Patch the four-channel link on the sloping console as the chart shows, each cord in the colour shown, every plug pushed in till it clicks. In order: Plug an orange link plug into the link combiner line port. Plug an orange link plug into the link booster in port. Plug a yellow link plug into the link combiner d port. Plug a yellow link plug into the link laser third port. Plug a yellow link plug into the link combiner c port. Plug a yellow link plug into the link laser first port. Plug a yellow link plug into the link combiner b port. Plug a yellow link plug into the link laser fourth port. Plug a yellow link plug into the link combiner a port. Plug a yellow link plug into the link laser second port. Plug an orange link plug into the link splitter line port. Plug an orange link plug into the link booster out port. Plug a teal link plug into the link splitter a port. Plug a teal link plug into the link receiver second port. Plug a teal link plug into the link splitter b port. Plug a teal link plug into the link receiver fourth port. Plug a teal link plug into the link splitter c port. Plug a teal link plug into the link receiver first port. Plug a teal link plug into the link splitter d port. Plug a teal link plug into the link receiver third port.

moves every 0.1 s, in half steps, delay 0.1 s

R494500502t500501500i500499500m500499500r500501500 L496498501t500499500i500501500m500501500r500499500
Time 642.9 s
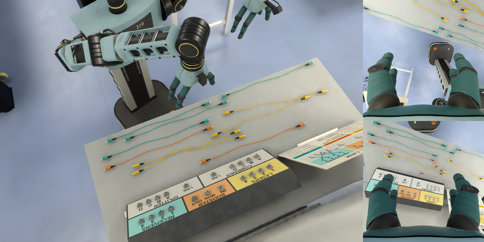C567 R503665345500600500579500562112t519434631i519566631m481566631r481434631e439647369 L557674417500600500421500438112t519566631i519434631m481434631r481566631e531639486

R486506496t500512500i500488500m500488500r500512500 L496510501t500488500i500512500m500512500r500488500
R470516493 L494530502
R466518493t500511499i500489499m500489499r500511499 L494534502t500489500i500511500m500511500r500489500
R471514495t500511499i500490499m500490499r500510499 L494524502t500489500i500511500m500511500r500489500
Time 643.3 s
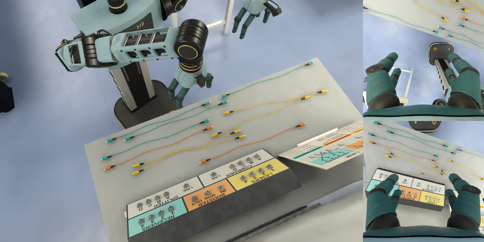C567 R501667344500600500579501561094t519445631i519556632m481556632r481444632e436645366 L557676417500600500421500438095t519555631i519444631m481444631r481556631e531640486

Rt500512500i500489500m500489500r500511500 L496510501t500489500i500511500m500511500r500489500
Rt500513500i500488500m500488500r500512500 Lt500489500i500511500m500511500r500489500
Rt500513500i500488500m500488500r500512500 Lt500489500i500511500m500511500r500489500
Rt500512500i500488500m500488500r500512500 Lt500489500i500511500m500511500r500489500
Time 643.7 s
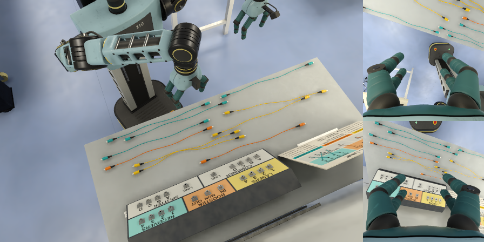C567 R499668344500600500579500561067t519460631i519543631m481543631r481457631e430642362 L557679417500600500421500438070t519542631i519456631m481456631r481544631e532641488

Rt500512500i500488500m500488500r500512500 Lt500489500i500511500m500511500r500489500
Rt500512500i500488500m500488500r500512500 Lt500488500i500512500m500512500r500488500
R492498501t500512500i500488500m500488500r500512500 L494496500t500488500i500512500m500512500r500488500
Rt500512500i500488500m500488500r500512500 L494496500t500487500i500512500m500512500r500488500
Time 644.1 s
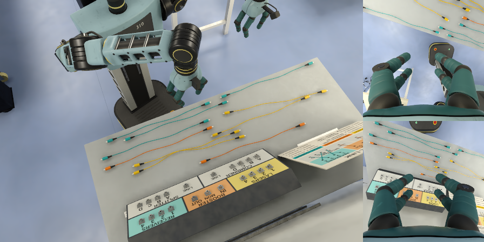C567 R499668344500600500579500561038t519475631i519530631m481530631r481470631e430642362 L557679417500600500421500438043t519528632i519469632m481469632r481531632e532641488

R492498501t500505500i500488500m500488500r500512500 Li500513499m500513499r500487499
Rt500505500i500494500m500494500r500506500 Lt500494499i500506499m500506499r500494499
Rt500502500i500494500m500494500r500506500 Lt500496500i500506500m500506500r500494500
Rt500505499i500494498m500494498r500506498 L496498501t500497499i500503499m500503499r500497499
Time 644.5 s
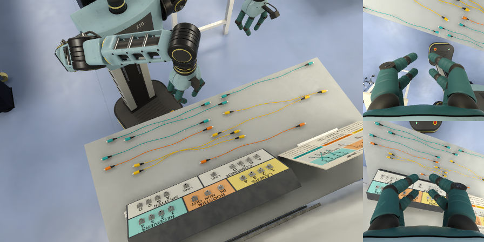C567 R498668344500600500579500561018t519484631i519518631m481518631r481482631e429642362 L556678417500600500421500438020t519517631i519481631m481481631r481519631e532641487

Rt500501500i500497500m500497500r500503500 Lt500492497i500512496m500512496r500488496
R496500501 Lt500498499i500503499m500503499r500497499
R496502501 Lt500495498i500509497m500509497r500491497
R501508502499496498500t500499500 Lt500504502i500497502m500497502r500503502
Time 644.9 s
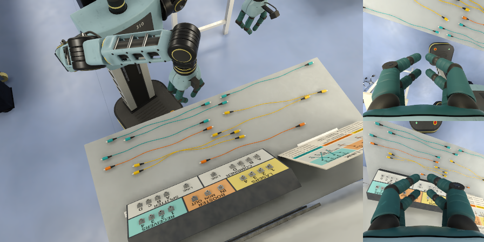C567 R498668344500600500579500561013t519486631i519515631m481515631r481485631e429642362 L556678417500600500421500438007t519511629i519488629m481488629r481512629e532641488

R508518504499490498500
R517530507497482497500e506516487
R525542510497472497500e508522480
R535552515495464493500e508528474
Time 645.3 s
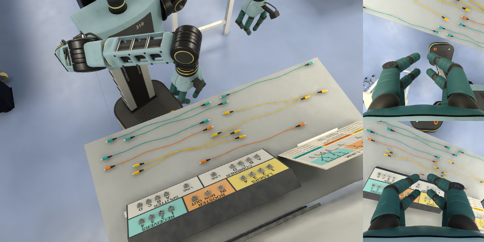C567 R499670344500600499576500565014t519485631i519515631m481515631r481485631e429642361 L556678417500600500421500438012t519514631i519486631m481486631r481514631e532641488

R543560521494456489500e509534470
R553564530492446482500e507540466
R561560542491438474500e505546460
R571550554488430466500e505554458
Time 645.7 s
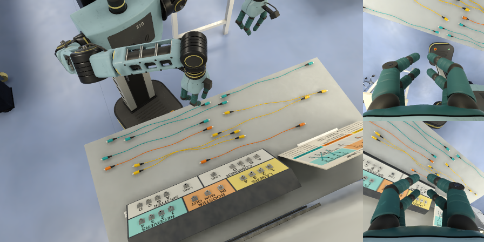C567 R508681348507600496556499583014t519485631i519515631m481515631r481485631e430647357 L556678417500600500421500438013t519515631i519485631m481485631r481515631e532641488

R577532564486424454500e503562453
R583506575483418440500e499570449
R583474586485416425500e496580446
R573442602497418412500e491596444
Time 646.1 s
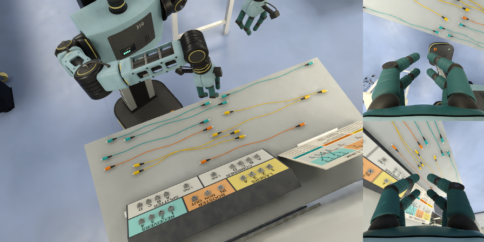C567 R520687356528596496521497598014t519485631i519515631m481515631r481485631e431656350 L556678417500600500421500438013t519515631i519485631m481485631r481515631e532641488

R549420616531426405500e486616441
R514406620575434411500
R478388596614444418500
R446362546639456424500e458666459
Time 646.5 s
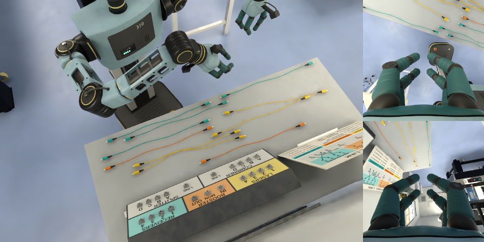C567 R531674378568565534470481594014t519485631i519515631m481515631r481485631e430672341 L556678417500600500421500438013t519515631i519485631m481485631r481515631e531641488

R422342476654472425500e444674473
R400342401665486432500e430676488
R388368342670496447500e420668502
R388414304672498466500e415654517
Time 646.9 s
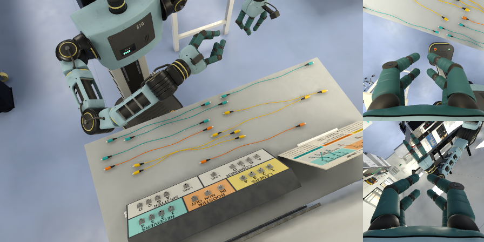C567 R519648376571489569441437550014t519485631i519515631m481515631r481485631e421698335 L556678417500600500421500438013t519515631i519485631m481485631r481515631e532641488

R396466286670498483500e412636526
R412522276667498499500e409622538
R427578278665496513500e406608545
R439630293662494527500e401596551
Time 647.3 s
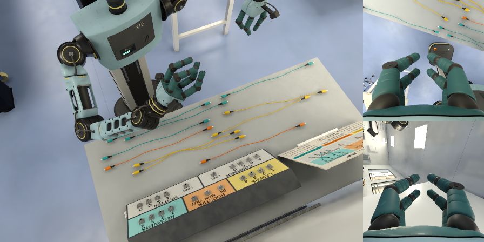C567 R503641341568433529435426482014t519485631i519515631m481515631r481485631e406720337 L556678417500600500421500438013t519515631i519485631m481485631r481515631e532641488

R451678322657488537500e397584557
R458716366649482546500e396570561
R464740419643474552500e395556564
R462746475636466557500e394542566
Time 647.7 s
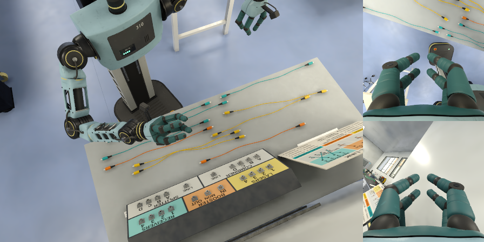C567 R496664314579442483449451430014t519485631i519515631m481515631r481485631e389734345 L556678417500600500421500438013t519515631i519485631m481485631r481515631e532641488

R447736518625462556500e395530568
R416710525610466549500e395522575
R375670501582482541500e395514583
R342632472555496538500e402506585
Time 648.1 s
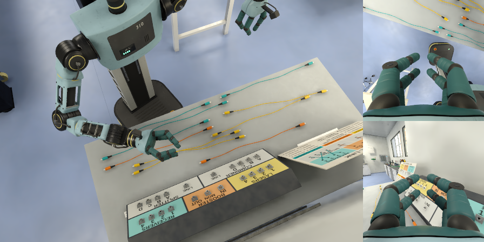C567 R485707311596491473473506404014t519485631i519515631m481515631r481485631e371740356 L556678417500600500421500438013t519515631i519485631m481485631r481515631e532641488

R325604459531504536500e409496585
R319584465517506536500e414486583
R321566479508504535500
R329550494504500535500
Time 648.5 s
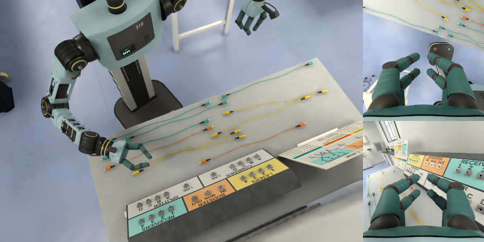C567 R458725305595515472469518406014t519485631i519515631m481515631r481485631e355740370 L556678417500600500421500438013t519515631i519485631m481485631r481515631e532641487

R339536507501498534500e429460565
R352522518498494530500e434454559
R367510527497492528500e440450553
R384500532495488527500e448450546
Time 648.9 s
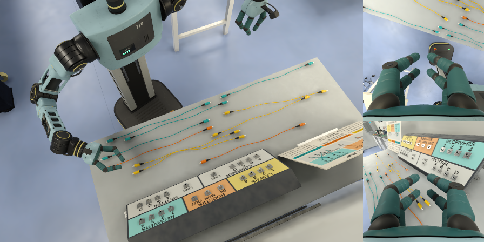C567 R435731305591530472467513406014t519485631i519515631m481515631r481485631e344735382 L556678417500600500421500438013t519515631i519485631m481485631r481515631e532641487

R399492533496488525500e454450539
R414488534495488521500e461452535
R428484531496488518500e467456528
R441484531495488517500e474460522
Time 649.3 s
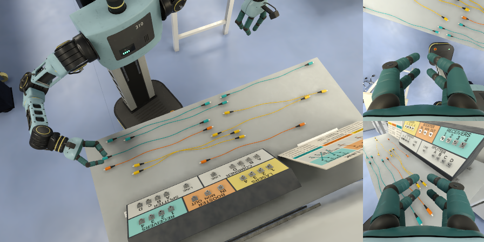C567 R415730311587543477472505404014t519485631i519515631m481515631r481485631e336727390 L556678417500600500421500438013t519515631i519485631m481485631r481515631e532641487

R454484526496488514500e478466516
R465486523497490510500e483472512
R476490517498492507500
hold
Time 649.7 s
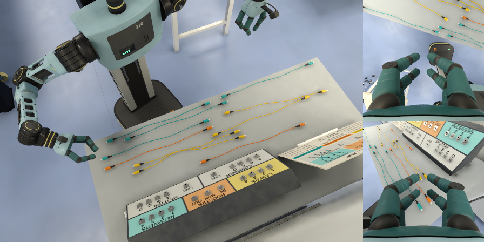C567 R408728315585549481478500403014t519485631i519515631m481515631r481485631e332721393 L556678417500600500421500438013t519515631i519485631m481485631r481515631e532641487

R493496505
hold
L499500503
hold
hold
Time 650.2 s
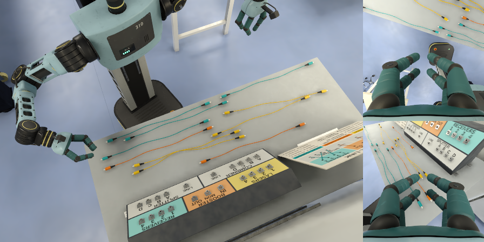C567 R407728316585550482479500402014t519485631i519515631m481515631r481485631e331720393 L556678417500600500421500438013t519515631i519485631m481485631r481515631e532641487

hold
hold
R501498504
R504498505
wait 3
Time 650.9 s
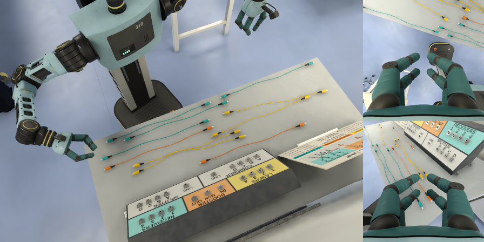C567 R407728316585550482479500402014t519485631i519515631m481515631r481485631e331720394 L556678417500600500421500438013t519515631i519485631m481485631r481515631e532641487

hold
L498502501500502500500
L499510498497508503500
L499526496490518508500e523528511
L499546490483530512500e537550521
L497566486474542517500e550576529
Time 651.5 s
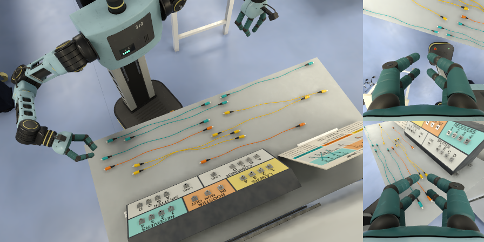C567 R407728316585550482479500402014t519485631i519515631m481515631r481485631e331720394 L556680416498600499419498442013t519515631i519485631m481485631r481515631e533642488

L495582485465552521500e555600538
L490588484452560521500e553624549
L487590486443562518500e544644559
L484584491432558513500e527660567
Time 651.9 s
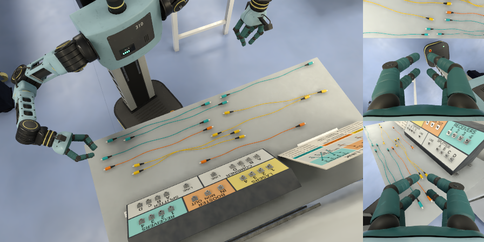C567 R407728316585550482479500402014t519485631i519515631m481515631r481485631e331720394 L555692413486598484408481467014t519515631i519485631m481485631r481515631e541656493

L486576496426552507500e507670574
L489566506423542499500e484672575
L495556517425530490500e459666571
L502544525431518484500e439648570
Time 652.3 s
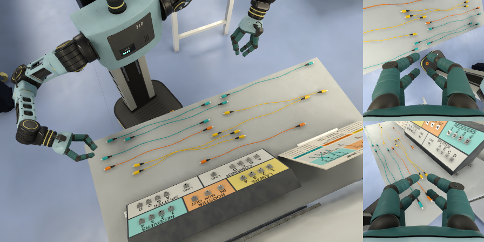C567 R407728316585550482479500402014t519485631i519515631m481515631r481485631e331720394 L552705411471584455404471507014t519515631i519485631m481485631r481515631e544683504

L510534535440508479500e427624563
L513526538449502475500e420602557
R498500501 L513522538460498476500e425580545
L511516532472494480500e436558535
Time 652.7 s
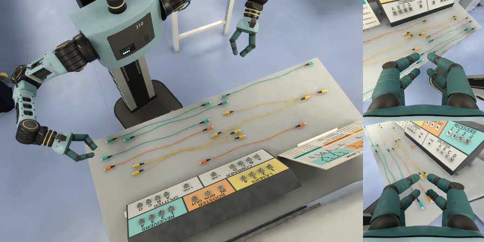C567 R407728316585550482479500402014t519485631i519515631m481515631r481485631e331720394 L553711415475566429403487522014t519515631i519485631m481485631r481515631e533705515

L508510523482494485500e455536522
L505504513
hold
hold
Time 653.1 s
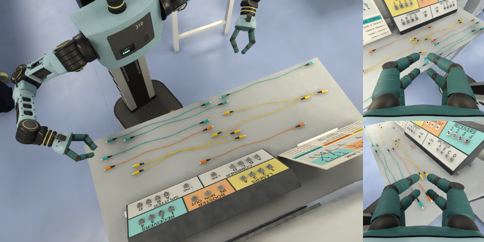C567 R407728316585550482479500402014t519485631i519515631m481515631r481485631e331720394 L555713419483558420402500521014t519515631i519485631m481485631r481515631e525713520

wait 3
L501500502
L503502501
hold
hold
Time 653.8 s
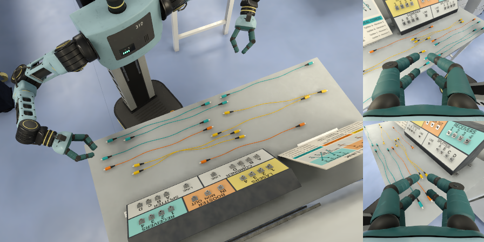C567 R407728316585550482479500402014t519485631i519515631m481515631r481485631e331720394 L555713419483558420402500520014t519515631i519485631m481485631r481515631e524713520

hold
hold
B503505495
B510516484
B519528470
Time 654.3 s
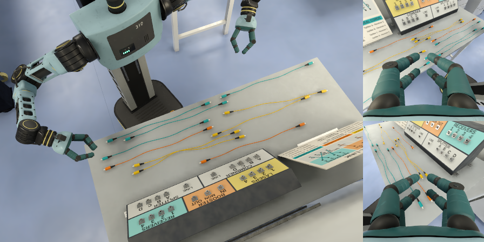C567 R407728316585550482479500402014t519485631i519515631m481515631r481485631e332720394 L556713419483558420402500521014t519515631i519485631m481485631r481515631e526713519

B526538459
B531545452
B533548449
B533547449
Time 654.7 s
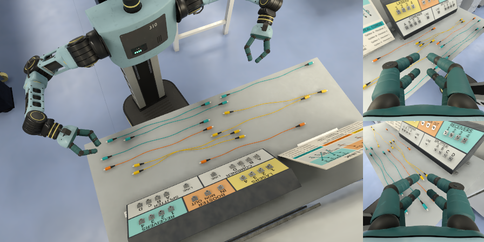C567 R411728321582550472468500405014t519485631i519515631m481515631r481485631e345720406 L571713405474558423405500532014t519515631i519485631m481485631r481515631e552713509

B530542453
B524535462
B516525473
B508513486
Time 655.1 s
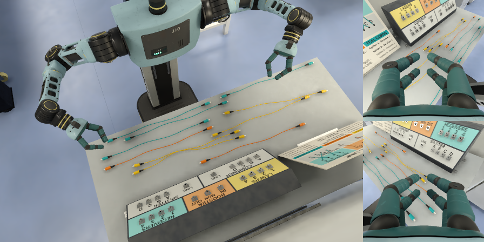C567 R416728324578550462456500410014t519485631i519515631m481515631r481485631e363720419 L586713388464558427410500544014t519515631i519485631m481485631r481515631e581713491

hold
hold
hold
hold
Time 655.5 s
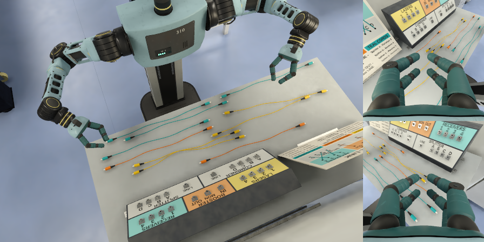C567 R417728325576550459453500412014t519485631i519515631m481515631r481485631e366720421 L588713383462558428412500547014t519515631i519485631m481485631r481515631e586713488

hold
hold
hold
hold
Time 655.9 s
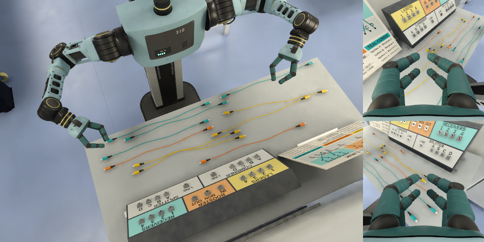C567 R417728325576550459453500412014t519485631i519515631m481515631r481485631e366720421 L588713383462558428412500547014t519515631i519485631m481485631r481515631e586713488

hold
Le498522488
Le495542474
Le492558465
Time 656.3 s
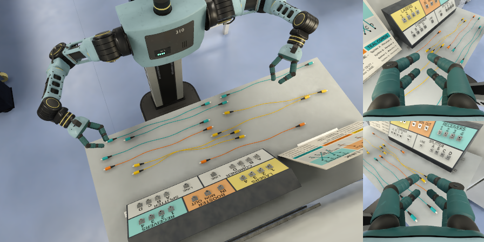C567 R417728325576550459453500412014t519485631i519515631m481515631r481485631e366720421 L588713383462558428412500547014t519515631i519485631m481485631r481515631e586713488

Le489562457
Le489564451
L488504489498502501500e489556451
L474510475499506503500e496538459
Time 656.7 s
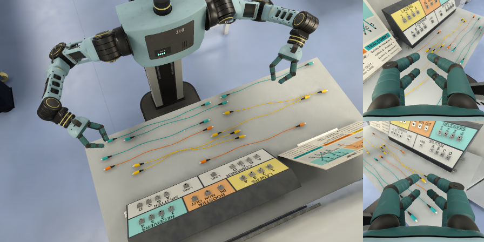C567 R417728325576550459453500412014t519485631i519515631m481515631r481485631e366720421 L588713383462558428412500547014t519515631i519485631m481485631r481515631e585723482

L451520451497510503500e503518467
L428528427494516506500e513502470
L408536411492520507500
L398540400490522508500
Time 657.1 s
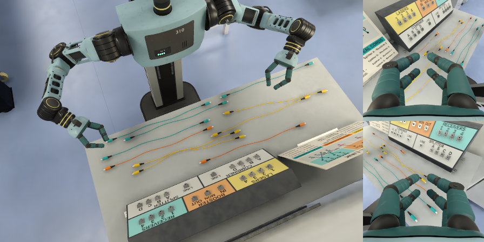C567 R417728325576550459453500412014t519485631i519515631m481515631r481485631e366720421 L582716376457556429414499551014t519515631i519485631m481485631r481515631e585727475

L392542396489522510500
L391544394489522510500
L391544394489522510500e505526403
L391544394488524508500
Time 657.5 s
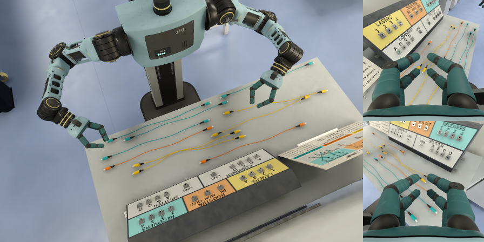C567 R417728325576550459453500412014t519485631i519515631m481515631r481485631e366720421 L567721361447551432420498560014t519515631i519485631m481485631r481515631e590726466

L389544393486524509500
L388546391486524509500
L388548391488522508500
L389550393488522508500
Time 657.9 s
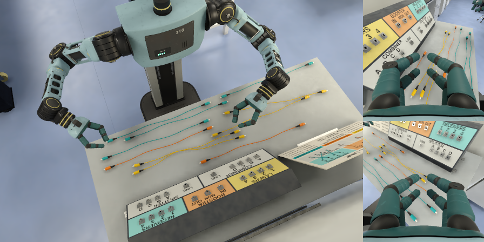C567 R417728325576550459453500412014t519485631i519515631m481515631r481485631e366720421 L547730342434543438431498572014t519515631i519485631m481485631r481515631e586733447

L389556394490522508500
L393564398490522508500
L409582415492518507500
L432600437493512505500
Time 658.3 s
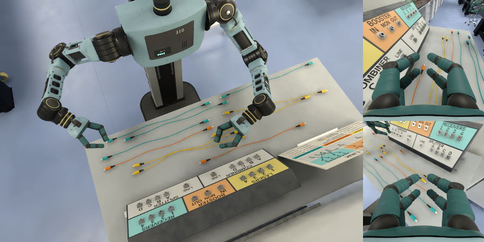C567 R417728325576550459453500412014t519485631i519515631m481515631r481485631e366720421 L529738324425536445441499581014t519515631i519485631m481485631r481515631e575739428

L458600464495506504500
L481586483
L494560496
hold
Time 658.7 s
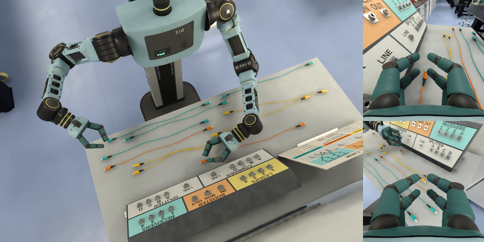C567 R417728325576550459453500412014t519485631i519515631m481515631r481485631e366720421 L520753315420533449446500584014t519515631i519485631m481485631r481515631e566741420

hold
hold
hold
hold
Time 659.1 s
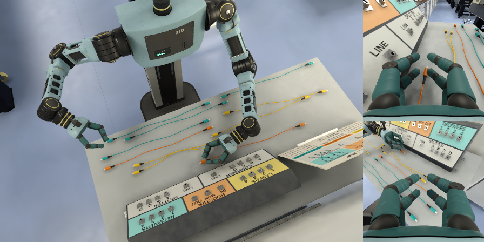C567 R417728325576550459453500412014t519485631i519515631m481515631r481485631e366720421 L520757315421533449446500584014t519515631i519485631m481485631r481515631e564742420

hold
hold
L503498503
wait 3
L499510504
L500522506500502500500
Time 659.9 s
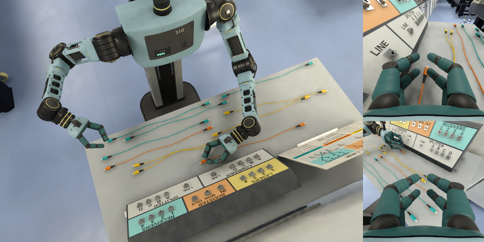C567 R417728325576550459453500412014t519485631i519515631m481515631r481485631e366720421 L520757315421533449446500584014t519515631i519485631m481485631r481515631e564742420

L498528507
L499528504
L499524504
L501520502
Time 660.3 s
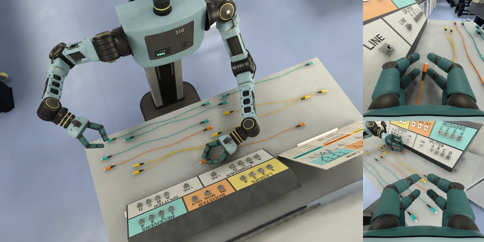C567 R417728325576550459453500412014t519485631i519515631m481515631r481485631e366720421 L520761316420533449446500584014t519515631i519485631m481485631r481515631e563743420

hold
L501506502
hold
hold
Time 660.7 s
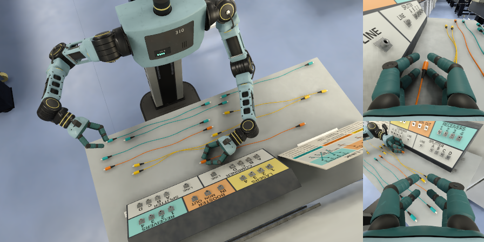C567 R417728325576550459453500412014t519485631i519515631m481515631r481485631e366720421 L520764316420533449446500584014t519515631i519485631m481485631r481515631e563743420

hold
hold
hold
Lm500509499r500492499
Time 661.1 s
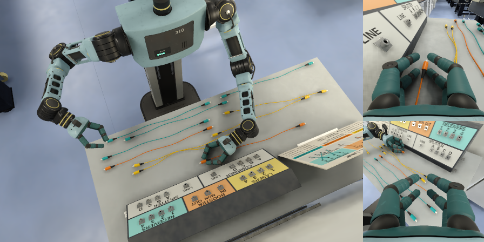C567 R417728325576550459453500412014t519485631i519515631m481515631r481485631e366720421 L520764316420533449446500584014t519515631i519485631m481485631r481515631e563743420

Lm500516494r500484494
Lm500514494r500486494
Lm499508495r499491495
Lm498508496r498492496
